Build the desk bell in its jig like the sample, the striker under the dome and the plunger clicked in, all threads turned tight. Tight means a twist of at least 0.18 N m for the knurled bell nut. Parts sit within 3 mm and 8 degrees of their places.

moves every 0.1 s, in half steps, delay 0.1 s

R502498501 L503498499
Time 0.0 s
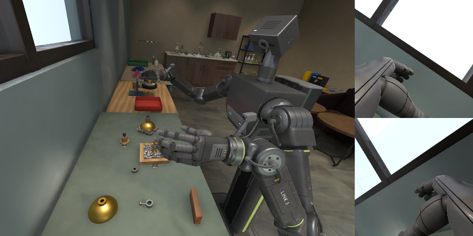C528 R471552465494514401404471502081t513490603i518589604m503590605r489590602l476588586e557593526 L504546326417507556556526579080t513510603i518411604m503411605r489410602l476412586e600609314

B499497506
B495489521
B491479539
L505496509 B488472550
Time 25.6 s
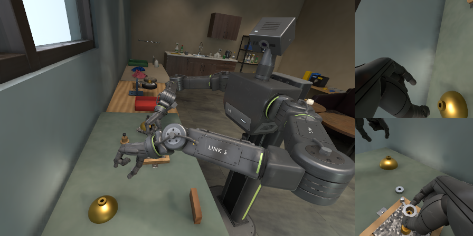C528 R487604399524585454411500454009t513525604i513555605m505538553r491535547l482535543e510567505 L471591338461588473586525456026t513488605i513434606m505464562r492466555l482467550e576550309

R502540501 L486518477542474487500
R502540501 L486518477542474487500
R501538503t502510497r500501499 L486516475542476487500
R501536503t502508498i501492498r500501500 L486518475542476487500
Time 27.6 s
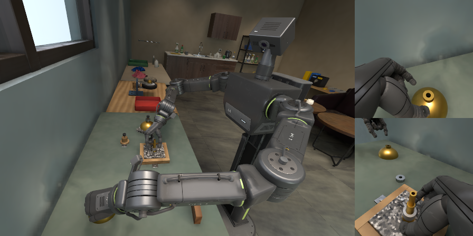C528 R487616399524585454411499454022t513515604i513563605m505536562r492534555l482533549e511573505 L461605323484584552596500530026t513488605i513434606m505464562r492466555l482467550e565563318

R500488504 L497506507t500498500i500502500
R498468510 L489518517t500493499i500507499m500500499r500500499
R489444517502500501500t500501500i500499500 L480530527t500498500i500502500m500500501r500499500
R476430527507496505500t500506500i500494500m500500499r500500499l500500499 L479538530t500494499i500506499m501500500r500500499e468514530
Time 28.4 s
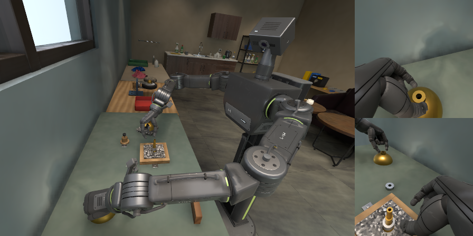C528 R479604405521590462414498449016t513519604i513559605m505537562r492534555l483533550e510565507 L457613328484584552596500530016t513481604i513441605m505464562r492466556l482467550e560566323

R418486536531476524500e487462479 Lt500497500i500505500
R419488538531476524500e488468478 Lt500497500
R420488536529476525500 Lt500497500i500505500
R420488536529476525500 Lt500497500i500505500
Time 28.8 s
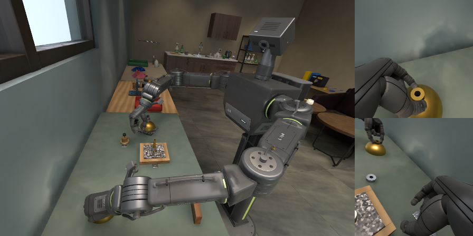C528 R466602411513597480422498437019t512518604i512561605m505536563r492534556l482533550e508558505 L457615328484584552595500530011t513478604i513444606m505464562r492466556l482467550e559567324

R425490534530478523500 Lt500501500i500503499
R435492532526482521500 Lt500496499i500505498r500500499
R452494523519486517500 Lt500491498i501509497m500500498r500500497l500500498
L504498502i501507498m500500497l501500498
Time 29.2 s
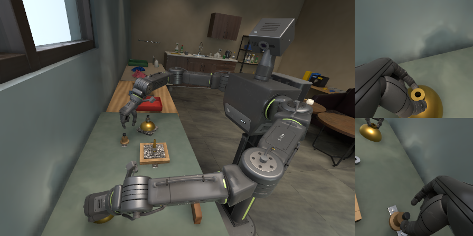C528 R453601417503600497430500428019t512518604i512561605m505536563r492534556l482533550e507555501 L457615328484584552595500530011t513479604i513447605m505464562r492466555l482467550e560567323

Lt500495499i500504499
Lm500500497r500500498l501500498
Lr500500498
Lm500500497r500500498
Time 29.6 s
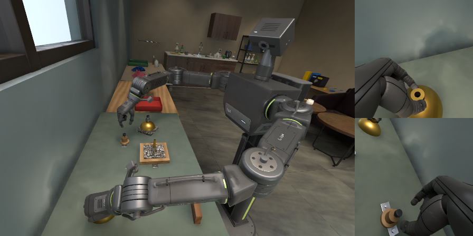C528 R451600419500600500432500426019t512518604i512561605m505536563r492534556l482533550e506554500 L457615328484584552595500530010t513478604i513447605m505464559r492466552l483467547e560567323

L505494504
L509474510
L516452524t501495499r500499499l500499499
L534442553
L555446581t501494499m500499500e548450453
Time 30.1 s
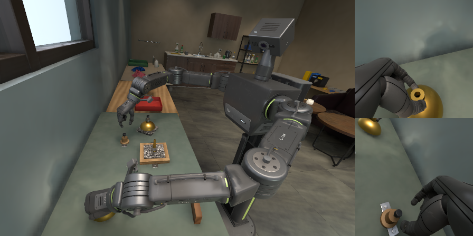C528 R450601418500600500432500426019t512518604i512561605m505536563r492534556l482533550e506554500 L457612330484584552595500530010t512478604i513447605m505464556r492466551l482467546e561566321

L570452604t501493499i501506499m500499499r500499499
L576456615t501492498i501507498m500499498r500499498l500499499
L577460618t501491498i501509498
L577460618t501490497i502510497m500500498r500500498l500500498
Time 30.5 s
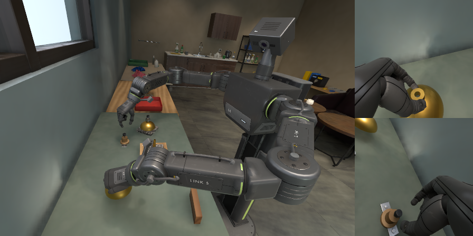C528 R451600419500600500432500426019t512518604i512561605m505536563r492534556l482533550e506554500 L466604344484584551595500530010t513477604i513446605m505463555r492465550l482466545e570557314

L575460617t501489497i502511496r499499498l500500498
L574460619
L574458619m500500499
L573458617
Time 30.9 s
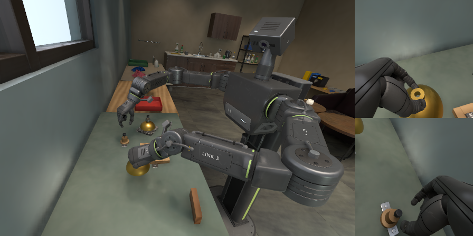C528 R451600419500600500432500426019t512518604i512561605m505536563r492534556l482533550e506554500 L478598362484584551595500530009t513477604i513447605m505463554r491464547l482465543e574553311

L565462605e486488507
L557468588e483488510
L538480559e486490507
hold
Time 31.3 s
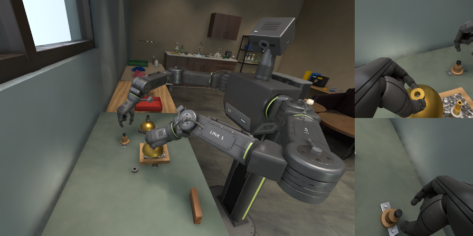C528 R451600419500600500432500426019t512518604i512561605m505536563r492534556l482533550e506554500 L489592380484584551595500530009t513477604i513447605m505463553r491464547l482465543e573551311

hold
L503498503
hold
hold
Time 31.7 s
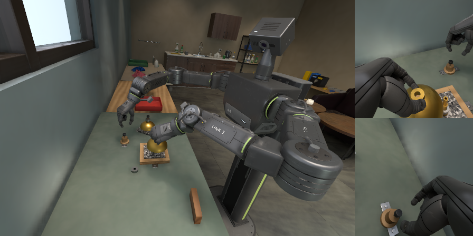C528 R450600418500600500432500426019t512518604i512561605m505536563r492534556l482533550e506554500 L491591383484584552595500530009t513477604i513447605m505463553r491464547l482465543e572551312

L496502524507500503500
L489508547514500503500
L483518567519500506500
L480528570519500506500
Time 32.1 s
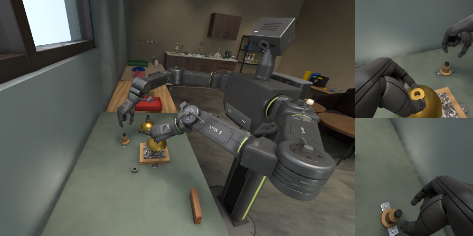C528 R451600419500600500432500426019t512518604i512561605m505536563r492534556l482533550e506554500 L490592388483582555595500530009t513477604i513447605m505463553r491464547l482465543e571552313

L486542555516500504500
L494550536
L499544517506500502500e491530511
L501528507
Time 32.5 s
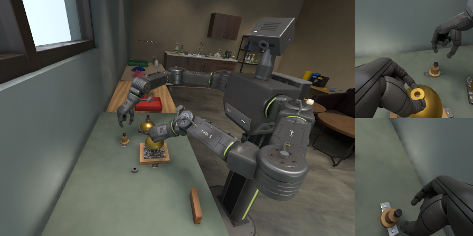C528 R450600419500600500432500426019t512518604i512561605m505536563r492534556l482533550e506554500 L488598397482577561596499530009t513477604i513447605m505463553r491464547l482465543e565559317

L502514501
L502508501
L501504503
hold
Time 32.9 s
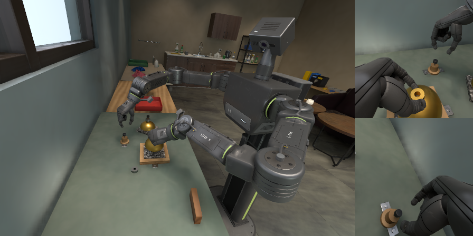C528 R450600419500600500432500426019t512518604i512561605m505536563r492534556l482533550e506554500 L488601397481576562596499530009t513477604i513447605m505463553r491464547l482465543e565562317

L500500504
L502500505498500499500
L502500505491500496500
L502502505483500495500t502489497i501510498
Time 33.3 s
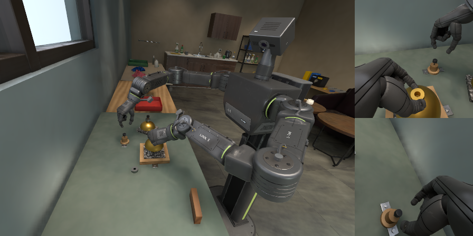C528 R451600419500600500432500426019t512518604i512561605m505536563r492534556l482533550e506554500 L487602398481576562596499530009t513477604i513447605m505463553r491464547l482465543e565562318

L500502504475500492500
L501502503473500493500
L503500503479500493500
hold
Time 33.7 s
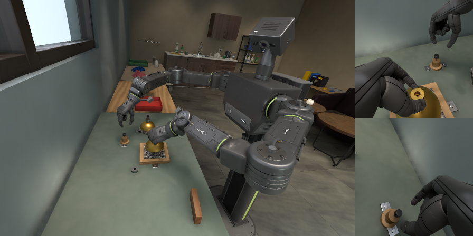C528 R450600419500600500432500426019t512518604i512561605m505536563r492534556l482533550e506554500 L487603398485584551595499530009t513476604i513446606m505463553r491464547l482465543e561559320

L502498501
hold
hold
L502506501
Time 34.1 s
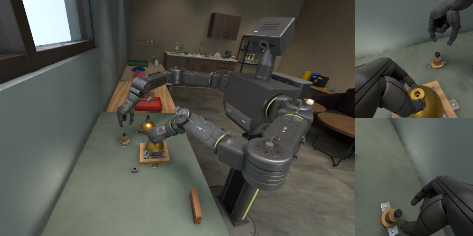C528 R450600419500600500432500426019t512518604i512561605m505536563r492534556l482533550e506554500 L487603398486586549595499530009t513476604i513446606m505463553r491464547l482465543e560558321

L502514501
L502522501
L502524501t501492498i502508497
L502520501t500497499i500503499
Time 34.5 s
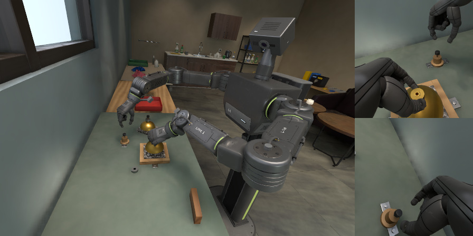C528 R451600419500600500432500426019t512518604i512561605m505536563r492534556l482533550e506554500 L487605398486586549595499530009t513476604i513446606m505463553r491464547l482465543e560559322

L502512501t500501500i500499500
Lt500501500i499499500
Lt500502500i500498500
Lt500502500i500497500
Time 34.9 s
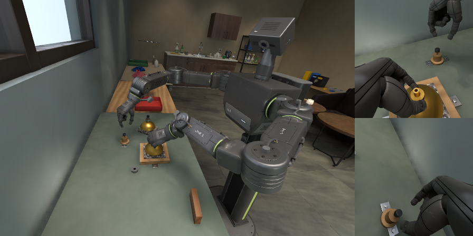C528 R450600419500600500432500426019t512518604i512561605m505536563r492534556l482533550e506554500 L487607398486586549595499530012t513478604i512445606m505463553r491464547l482465543e560561322

Lt500505500i500493500m500500501r500501501l500500501
Lt500507500i500492500m500501505r500500503l501502502
Lt500505500m500502506r500502505l500502504
Lm500501506r500501503l500501503
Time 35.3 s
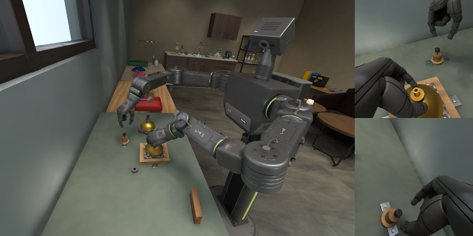C528 R450600419500600500432500426019t512518604i512561605m505536563r492534556l482533550e506554500 L487608398486586549595499530020t513484604i512437606m505463556r491464549l482466544e560561322

Lm500499504r500500502l500500502
Lt500503501i501496501m500499506r500500502l501500501
Lt500510502i503488501m499497520l501500501
Lt500519501i504481500m499480537r500501503l500500501
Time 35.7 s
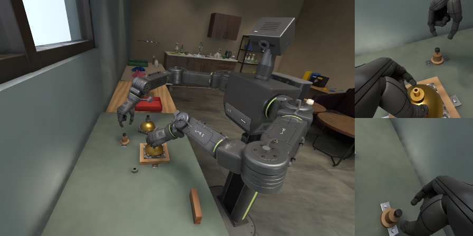C528 R450600419500600500432500426019t512518604i512561605m505536563r492534556l482533550e506554500 L487608398486586549595499530025t513487605i513434606m505464563r491465552l482467547e560561322

Lt500521498i505480498m500459538l500500501
Lt500516497m501450525l500500501
Li504494498m501463511r500500501l501500501
Lm501481501l501500501
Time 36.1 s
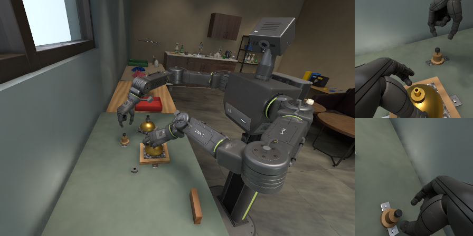C528 R451600419500600500432500426019t512518604i512561605m505536563r492534556l482533550e506554500 L487608398486586549595499530079t513508604i518412605m505421605r491466555l482467548e560561322

Ll500500502
hold
Ll500500501
hold
Li500496499
L503494499t500492501i500501500m500503500
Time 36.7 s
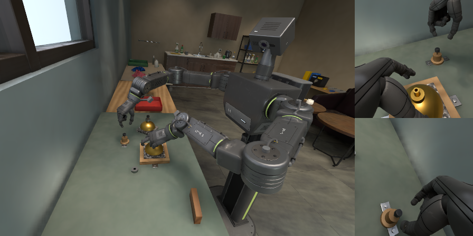C528 R451600419500600500432500426019t512518604i512561605m505536563r492534556l482533550e506554500 L487608398486586549595499530080t512511603i520414605m506411605r491466555l482467550e560561322

L503472488498500499500t500486501i500507500m500509500e503472493
L499456476492500499500t500484501i500511500m500512500
L486466455480504496500t500487500m500512500
L474490442467506491500t500488500i500508499m500512500
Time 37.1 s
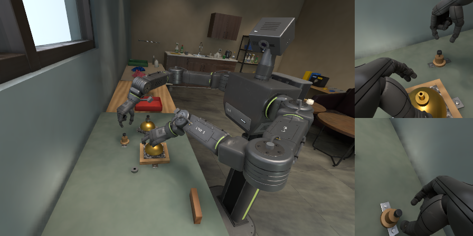C528 R450600419500600500432500426019t512518604i512561605m505536563r492534556l482533550e506554500 L487604395486587547595500530062t513496604i520423606m505420605r491466555l482467550e560558321

L463512431457508489500t500493500i500511500m500512500
L458522429453508487500t500494500i500502500m500501500
L457528426451508488500t500490499i500502500m500501500r500500499l500500499
L458528429453508489500t500499500i500503500m500504500r501500500l501500500
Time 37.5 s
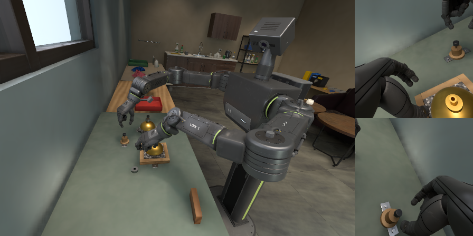C528 R450600419500600500432500426019t512518604i512561605m505536563r492534556l482533550e506554500 L482605385492595529597500526043t513488604i520432605m505431605r491466555l482467550e558552322

L464526435456506491500t500499500i500504500m500504500
L470520447464506492500t501496499i500506499m500506499r500500498l500500499
L482514465476504495500t500501500i500501500m500501500r499500500l500500501
Lt500503500i500501500m500501500l500500501
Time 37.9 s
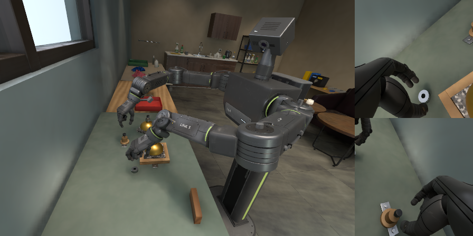C528 R450600419500600500432500426019t512518604i512561605m505536563r492534556l482533550e506554500 L475610373499600503598500522034t513482604i520435605m505435605r492466554l482467549e554550326

Lr500500501l500500501
hold
L502498501
hold
L498510499t500498500i500501500m500501500e496502505
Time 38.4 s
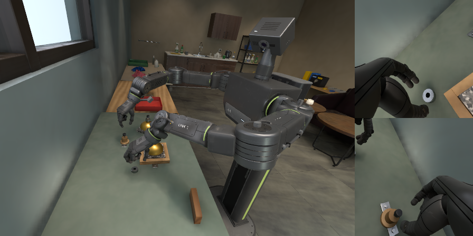C528 R451600419500600500432500426019t512518604i512561605m505536563r492534556l482533550e506554500 L474611371500600500598500521039t512486604i520435605m505435605r492466555l482467550e554549327

L493526497t501494500i500503500m500503500r500500499l500500499e488510513
L489542495t500498500r500500501
L486550497t500497500r500500501
L489550495500498500500t500493499i500504499m500504499r500500499l501500499
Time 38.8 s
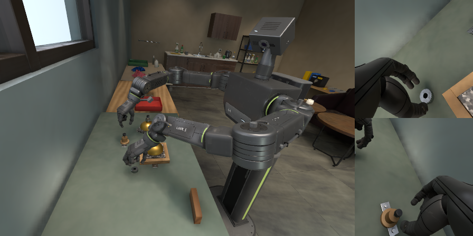C528 R451600419500600500432500426019t512518604i512561605m505536563r492534556l482533550e506554500 L473615371500600500598500521033t513483604i520438605m505437605r492466555l482467550e553550328

L494544498t500497500i500505500m500505500r499500500l501500501
L498530499t500497500r499500500
L503518499t500498501i500503501m500504501r500500501l500500501
Li500504500m500504500
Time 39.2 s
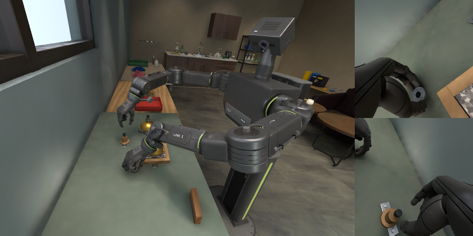C528 R450600419500600500432500426019t512518604i512561605m505536563r492534556l482533550e506554500 L471622371500600500598500522024t513479604i520442605m505442605r491466556l482467550e551555330

Lt500497500i500505500m500505500
L502500501t500501500i500506500m500500499
Lt500496499i500501499m500501499r500500499
Lt501490498i499502499m500503499r500500498l500500498
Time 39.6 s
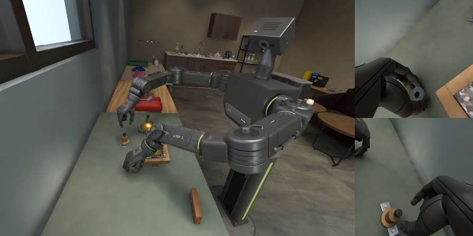C528 R451600419500600500432500426019t512518604i512561605m505536563r492534556l482533550e506554500 L471623371500600500598500522022t513480605i520446606m505444605r492466556l482467550e551556330

Lt501484496i499503498m500506498r500500497l501500498
L502494501t501489497i499504499m500505499
L504472502i499505499m499506498r500500498l501500498
L508446506r500500498
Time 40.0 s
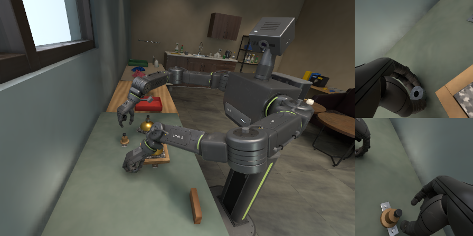C528 R450600419500600500432500426019t512518604i512561605m505536563r492534556l482533550e506554500 L471622371500600500598500522020t513477604i520445605m506444605r492466553l483467548e551556330

Re498502495 L518418520500498500500t501490498r500500498l500500498e502454494
L531402534500494500500m500506498r500500498l500500498e500442500
L539392546500492500500t501488497i500506498r500500498
L546398556500492500500r500500498l500499498
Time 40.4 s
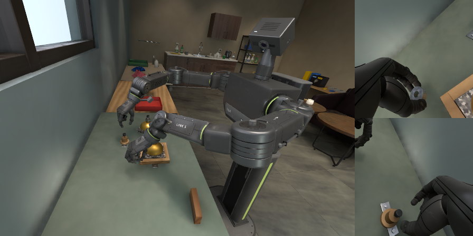C528 R450600419500600500432500426019t512518604i512561605m505536563r492534556l482533550e506554500 L474610374500600500597500524020t513477604i519445605m505444605r492466551l482467546e552550329

L557426571500492500500t500488497m500506498r500500498e492440519
L565458583500492500500i499505499r500499498l500499498e484434534
L565482583501492498500e481424546
L557494571e482432549
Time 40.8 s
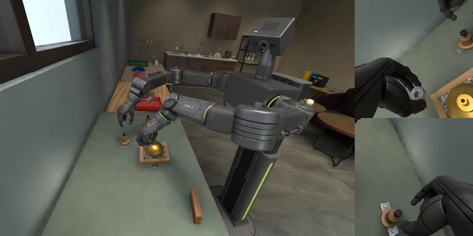C528 R450600419500600500432500426019t512518604i512561605m505536563r492534556l482533550e506554500 L483599385499600500596501528020t513477604i520446605m505444605r492466549l482466544e551540331

L538498544499496497500e487454536
L521498522r500499499l500499499e494474519
hold
hold
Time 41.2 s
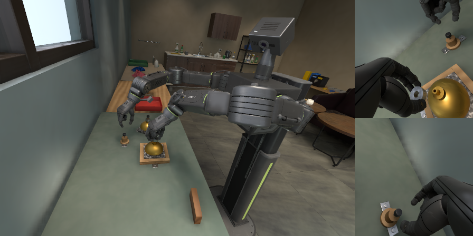C528 R450600419500600500432500426019t512518604i512561605m505536563r492534556l482533550e506554500 L489598393500600500595500530020t513477604i520445605m505444605r492465548l482466543e549531337

hold
L504500502499500502500
L503500514497500512500e493490517
L503502529493500523500e486480535
